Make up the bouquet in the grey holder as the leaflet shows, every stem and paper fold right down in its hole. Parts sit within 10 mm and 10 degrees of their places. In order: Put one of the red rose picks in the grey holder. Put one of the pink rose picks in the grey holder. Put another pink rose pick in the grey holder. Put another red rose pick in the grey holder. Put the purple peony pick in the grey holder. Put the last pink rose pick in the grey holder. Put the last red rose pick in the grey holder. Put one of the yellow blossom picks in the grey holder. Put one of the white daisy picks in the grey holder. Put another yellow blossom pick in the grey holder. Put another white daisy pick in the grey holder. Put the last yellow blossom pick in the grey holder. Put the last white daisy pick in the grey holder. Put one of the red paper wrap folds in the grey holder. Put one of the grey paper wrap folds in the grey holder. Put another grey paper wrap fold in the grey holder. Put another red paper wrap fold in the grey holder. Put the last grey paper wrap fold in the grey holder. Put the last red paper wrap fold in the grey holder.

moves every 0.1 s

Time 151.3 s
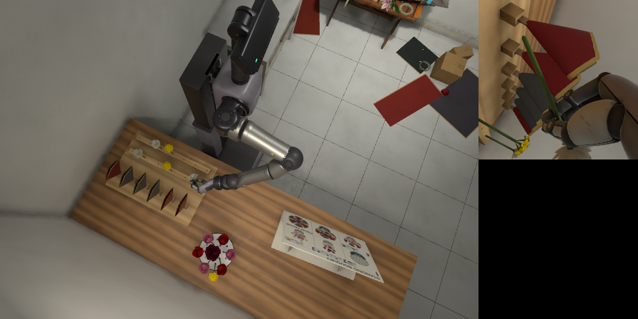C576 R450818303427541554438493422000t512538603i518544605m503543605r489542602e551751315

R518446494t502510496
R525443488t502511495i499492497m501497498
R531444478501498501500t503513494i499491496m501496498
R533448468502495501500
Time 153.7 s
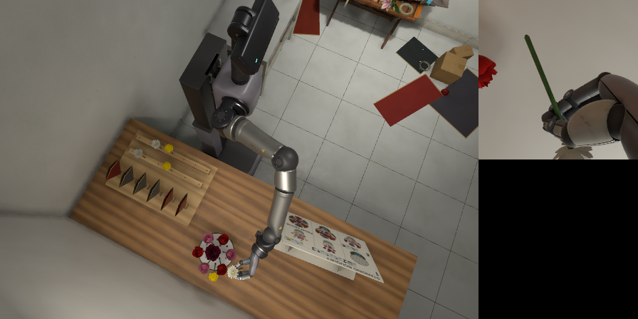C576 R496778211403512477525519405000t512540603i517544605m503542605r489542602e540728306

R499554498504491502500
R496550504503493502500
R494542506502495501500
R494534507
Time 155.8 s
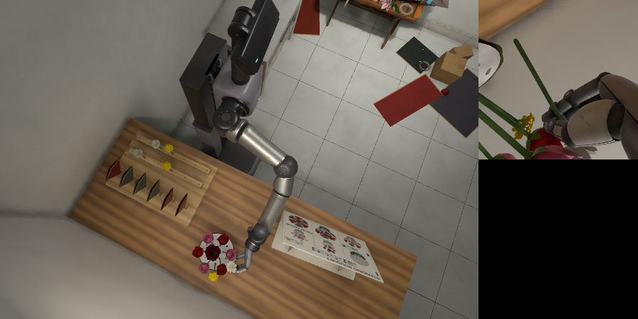C576 R492806212406510468534524409000t512540603i517544605m503542605r489542602e545752306

R497506504
hold
hold
hold
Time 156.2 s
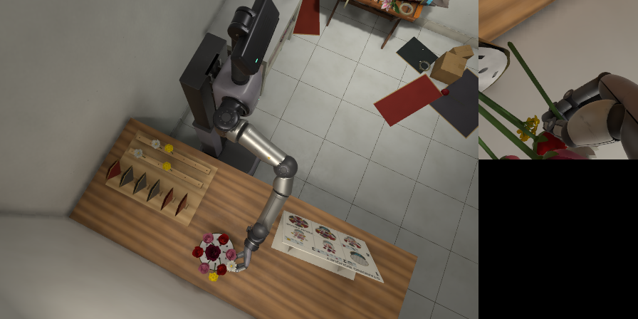C576 R491808213406510468534524409000t512540603i517544605m503542605r489542602e545753306

hold
R504491504501500501500
R510481507502499501500
R521471506504499502500
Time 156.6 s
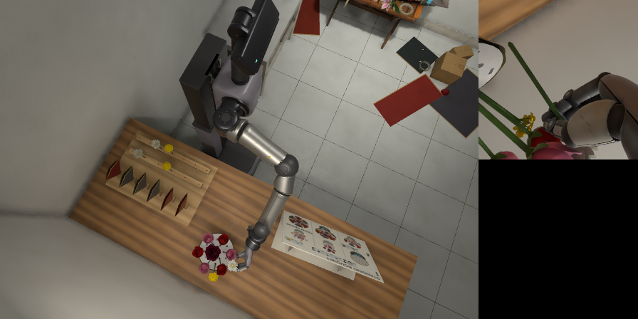C576 R493805214406510467534525409000t512540603i517544605m503542605r489542602e546751307

R530463503506498503500
R533452500509497504500
R530441499511495505500e485431503
R522433500514495506500e477426503
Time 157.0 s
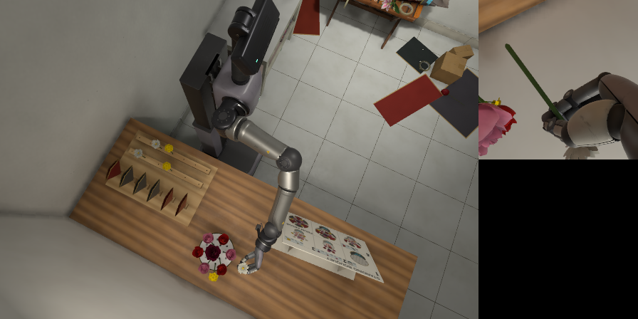C576 R503790213407509465536535414000t512540603i517544605m503542605r489542602e545735309

R514430501516494507500e468426504
R506433502517494508500e460431503
R502437502518494508500e455439502
R499441502519494508500t502507497i500493498m500498499
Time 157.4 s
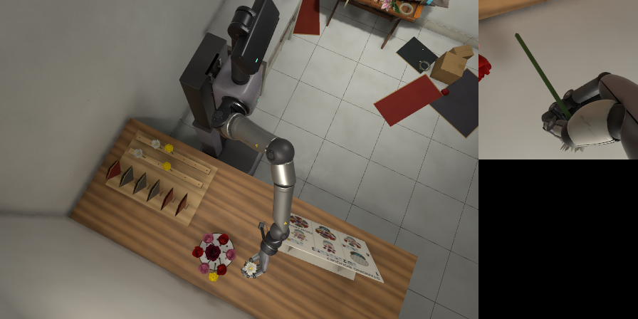C576 R506769213408508461538553424000t512540603i517544605m503542605r489542602e534713310

R498444502520493508500t502505498i500495498
R497447502521493507500i500494498
R496448502521493507500t502507497i499493497
R495449502522493507500t502509496
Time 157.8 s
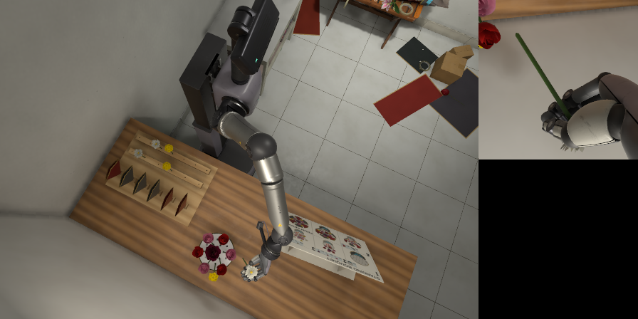C576 R505753214411511456538571441000t512539603i518544605m503542605r489542602e518700310

R495449502523494507500t502511496i499492497m500497499
R495452501523494506500t502512495i499491496m500496498
R495457499522494505500t503513495i499490496
R495468497519494503500m501496498
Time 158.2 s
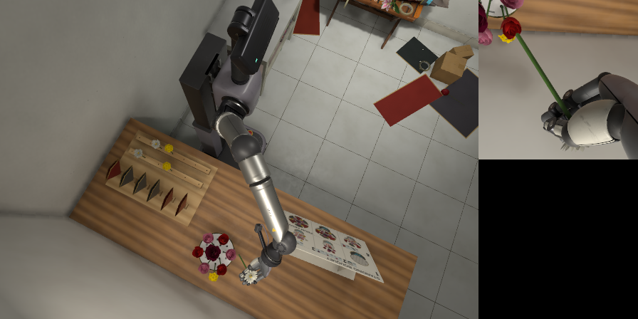C576 R503738213413516454536586463000t511540603i518544605m503542605r489542602e506697308

R496481495516495503500
R498499495516495502500
R499516494517495503500
R500531495519495502500
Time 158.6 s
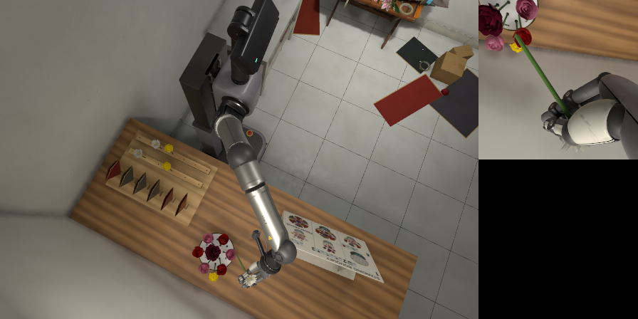C576 R503738211415523453535592481000t512541603i518545605m504542605r489542602e503700302

R499541495521494502500
R498548497523493502500
R496553498524492501500
R494559499524492501500
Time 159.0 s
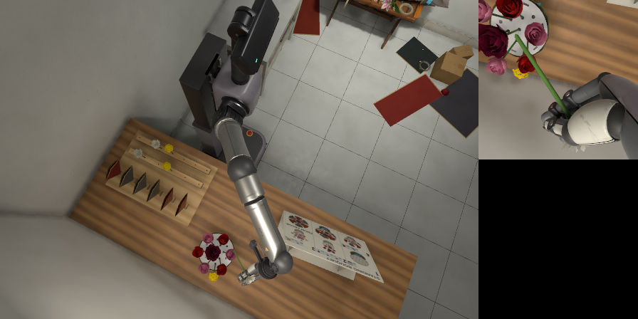C576 R502754210418533453534594507000t512541603i518545605m504542605r489542602e504709295

R493564500524492500500
R491568502523492500500
R489570503522492499500
R487570504519493499500
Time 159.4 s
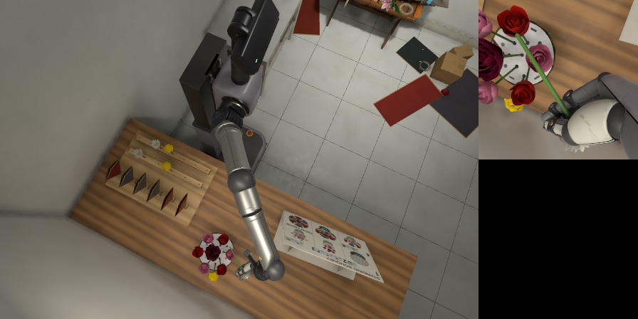C576 R500776210422544456532589533000t512541603i518545605m504542605r489542602e503721287

R485568505516494499500
R486563506512495499500
R486556506509496500500
R488547506t502504498i499494498m500498499
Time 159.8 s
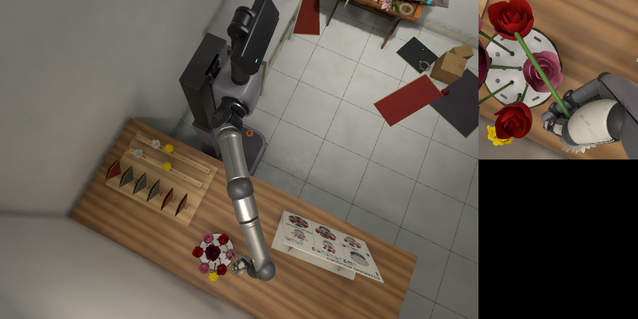C576 R495796211424550458530583547000t512541603i518545605m504542605r489542602e502732283

R490539506t501499500i500497499m500499500
R492530505t501499500i500497499
R494521505t501503499i500496499
R495512504t502510496i499492497m500497498
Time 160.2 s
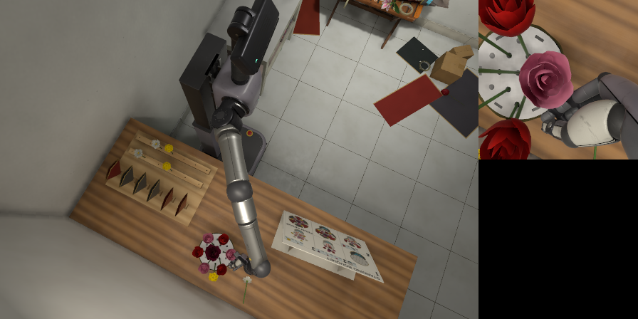C576 R493806212424551459529583548000t512538603i518545606m503542605r489542602e502736282

Rt502515494i499489496m500496498
hold
hold
R500499501m501496498
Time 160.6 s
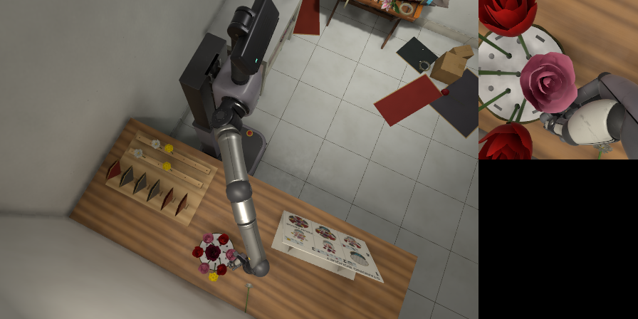C576 R492807212425551459529583548000t512541603i519543606m503542605r489542602e502737282

Rm501495498
Rt502505498i498495498m501497499
R501498502t501499500i499498499m500499500
R503490503e496495500
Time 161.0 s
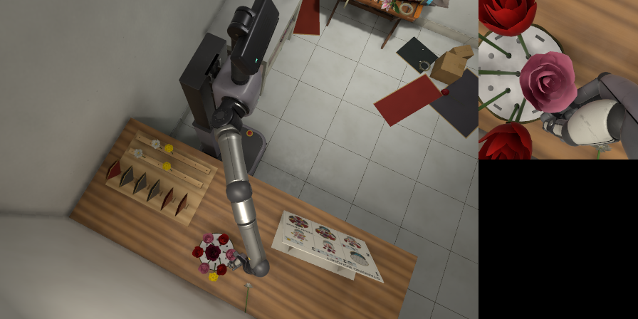C576 R492807212425551459529583548000t512539603i518544606m503542606r489542602e502737282

R509482505t500500499
R521478509
R533479514t500501499i500498499
R541478521
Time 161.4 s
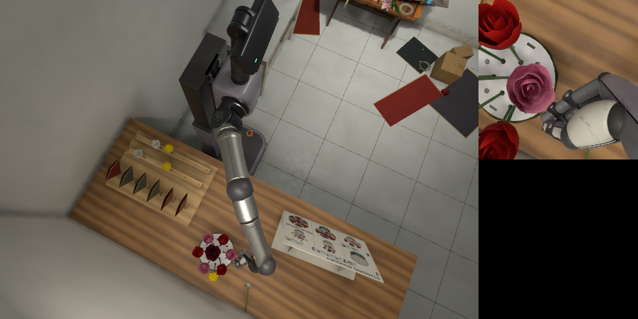C576 R499801215425551458529583548000t512538603i519544605m503542605r489542602e502733283

R542474527501499500500
R530466533501499499500
R514458538501498499500
R494452542500497498500
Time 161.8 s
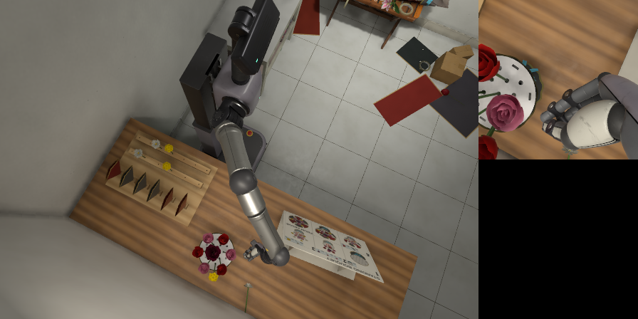C576 R509791225426552457529582549000t512538603i519544605m503542605r489542602e504721288

R478449544500495498500
R466450546500493497500e456440540
R458454546500492497500e461442550
R452462546499491496500e475444560
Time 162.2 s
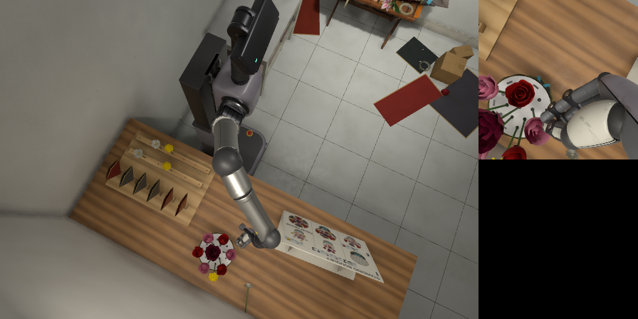C576 R499776238431554451528582551000t512538603i519544605m503542605r489542602e492701299

R450472545498490496500e497449567
R452487542496490496500e512459564
R457503537495490496500e519472552
R465525528494490496500e523486530
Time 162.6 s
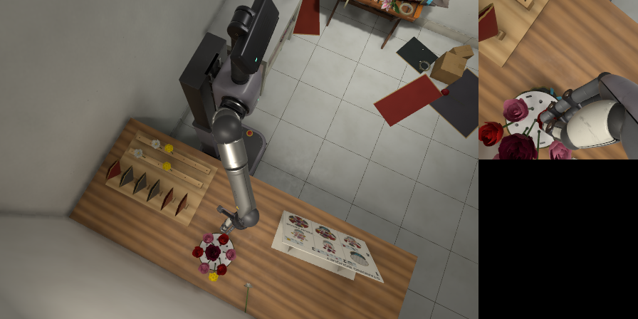C576 R485772250440555441525582551000t512538603i519544605m503542605r489542602e493687319

R472543519493489496500e526499507
R479556508493490497500e526511484
R486562499493491498500
R491561492494493498500
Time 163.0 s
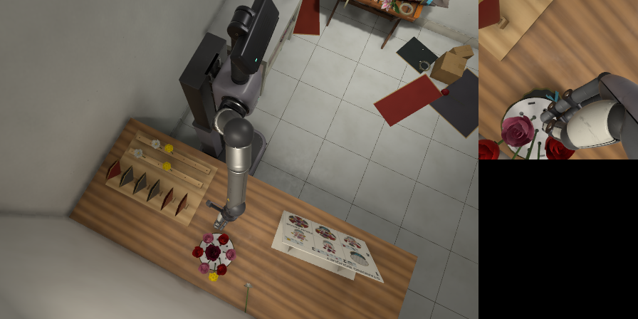C576 R478790252449552431523585547000t512538603i519544605m503542605r489542602e501689318

R495556488496494498500
R497547487
R498538487m500499499
R498529489
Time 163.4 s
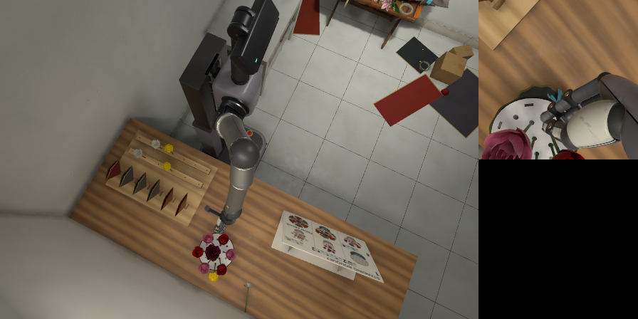C576 R477805247452551428522586546000t512538603i519544605m503542605r489542602e505698305

R499521492
R500512495
hold
hold
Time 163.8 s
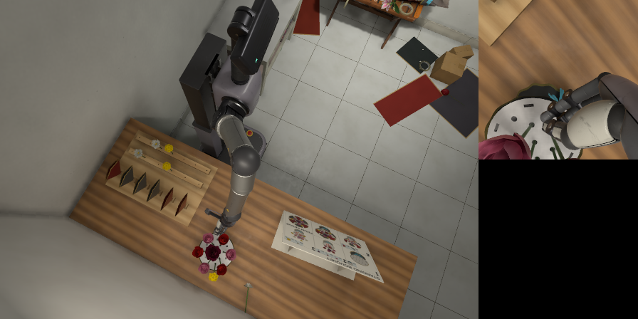C576 R477809245453551428522586546000t512538603i519544605m503542605r489542602e506703301

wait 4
R501499500
hold
hold
hold
R500498510i500498500
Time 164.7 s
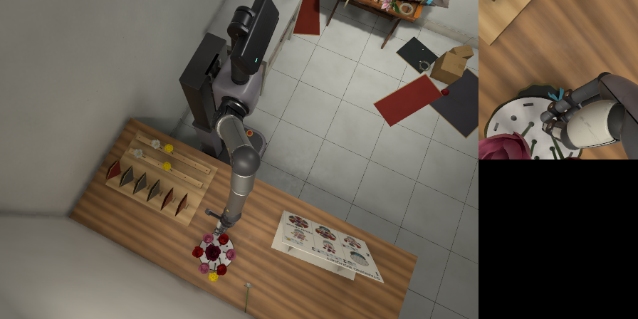C576 R477809245453551428522586546000t512538603i519544605m503542605r489542602e506703301

R500497519t500497500i500502500m500503500r500504500
R501494526t500489501i500508501m500510501r500509500
R501490527t500484501i500514501m500513500r500513500
R501480520t500485501i499512500m500512500r501509500
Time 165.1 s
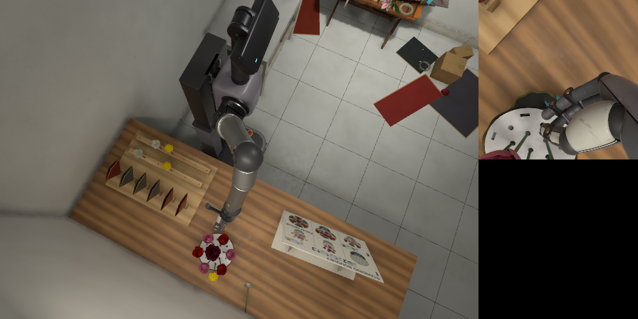C576 R477808251453551428522586546007t512530603i519551606m503549605r489550602e508700304

R500469512t500491501r500508500
R500457506i499502499r500504500
R500448504
R500445504t501501500
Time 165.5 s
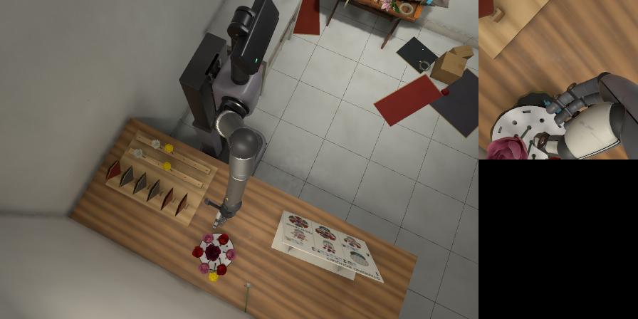C576 R477796254453551428522586546023t512521604i518557606m503556605r489557602e504692313

R499445503i500499500e481475542
R499450503e488481537
R500456502e495486533
R501464502e499491526
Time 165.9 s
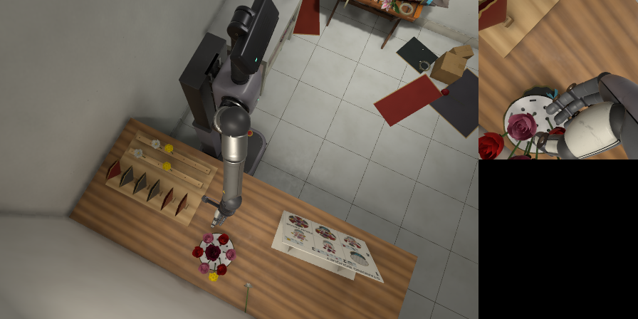C576 R477780255453551428522586546022t513522604i518556606m503556605r489557602e498685326

R501471501e503494520
R501481501
hold
hold
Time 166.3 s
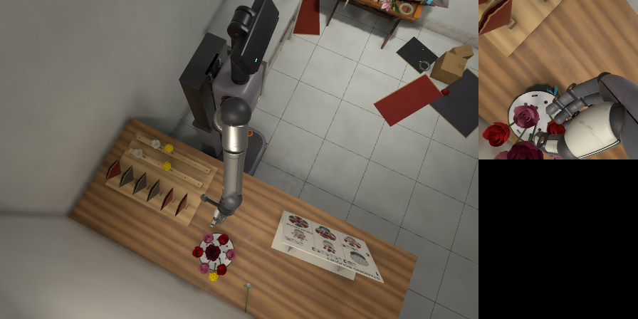C576 R477773255453551428522586546022t513522604i518556606m503556605r489557602e499683331

hold
hold
hold
B503500500
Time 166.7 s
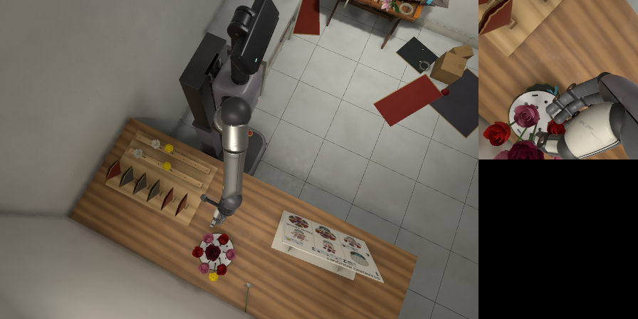C576 R477773255453551428522586546022t513522604i518556606m503556605r489557602e499683331

B510500500
B520500500
B531500500
B542500500
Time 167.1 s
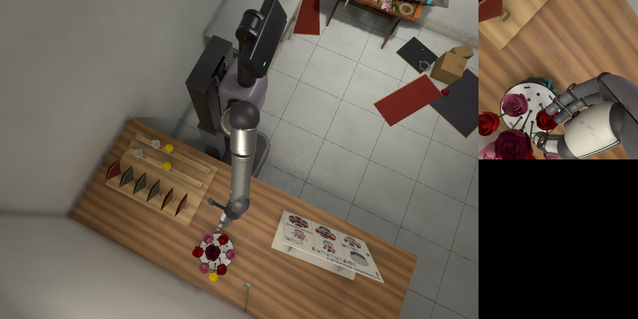C576 R485773251453551428523586546022t513522604i518556606m503556605r489557602e506683327

B550500500
B557499500
B562499500
B566500500
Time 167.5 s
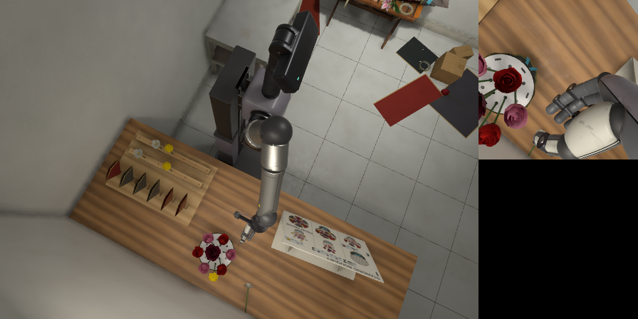C576 R508773239453551428522586546022t513522604i518556606m503556605r489557602e527683317

B567500500
B567500500
B565499500
B561499500
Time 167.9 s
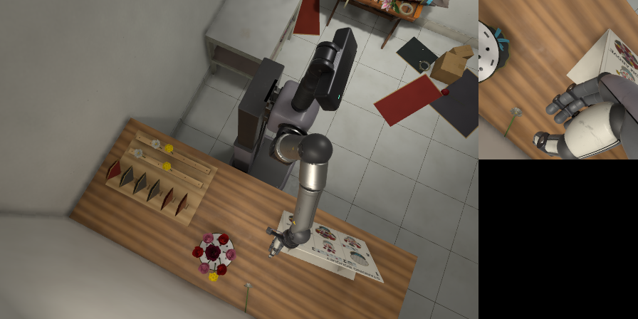C576 R535773226452551428522586546022t513522604i518556606m503556605r489557602e553683304

B555500500
R499499502 B548500500
B539500500
B529500500
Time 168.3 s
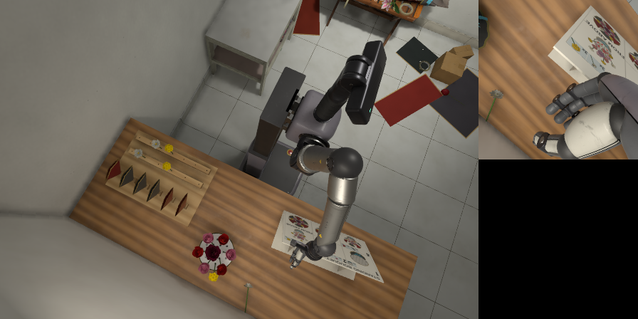C576 R553773218452551428522586546022t513522604i518556606m503556605r489557602e572683294

B519500500
B509500500
hold
hold
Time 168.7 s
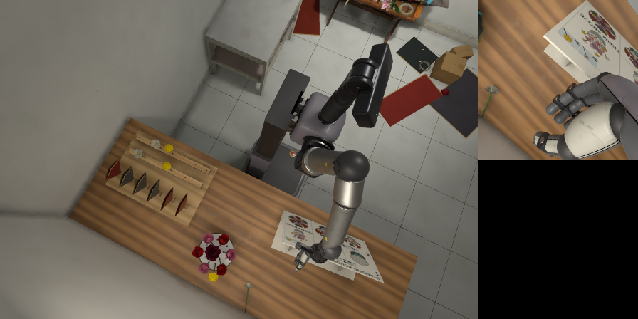C576 R555773216453551428522586546022t513522604i518556606m503556605r489557602e577683292

hold
hold
hold
R508499494497500500500e509502497
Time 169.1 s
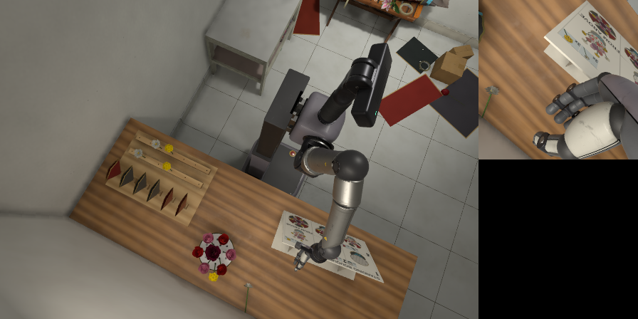C576 R555773216453551428522586546022t513522604i518556606m503556605r489557602e577683292

R515499486495501499500e519505493
R525500475491502499500
R532503466488502499500
R536507455484502498500
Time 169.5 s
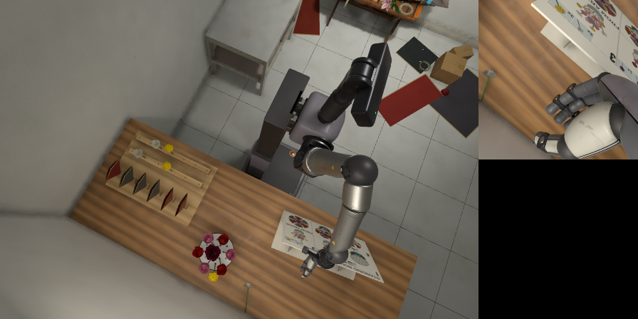C576 R562773208451544424524590537022t513522604i518556606m503556605r489557602e584685289

R536511448481502497500
R532515443478501495500
R527518441476501494500
R520521442475500494500
